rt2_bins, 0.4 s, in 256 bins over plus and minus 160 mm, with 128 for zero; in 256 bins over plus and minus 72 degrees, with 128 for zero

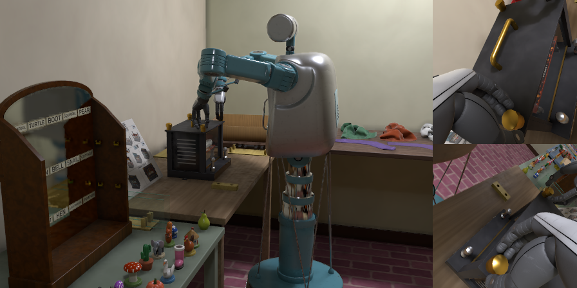R 412 -139 251, 2 -21 -98, -11 97 -21, 34, tips 15 22 124, 24 72 125, 7 72 126. L 413 143 250, -17 12 -98, -81 54 21, 34, tips 15 -23 124, 24 -71 126, 6 -72 126. Base. Camera -249 2172 644, 28 -94 -22, -96 -28 0

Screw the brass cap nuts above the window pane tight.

0 127 127 128 128 128 214 164 128 128 128 128 128 128 128 128 128 128 128 128 128 128 213 165 128 128 128 128 128 128 128 128 128 128 128 128
